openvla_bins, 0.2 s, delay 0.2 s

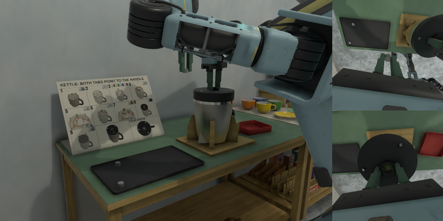R 193 -97 1054, 1 97 24, 71 -18 68, 41. L 67 -145 897, 2 97 23, 89 -12 43, 17. Base. Camera 395, 0 -97 -23

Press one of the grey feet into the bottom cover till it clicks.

128 128 128 129 128 128 125 128 128 128 128 128 128 25 128 128 128
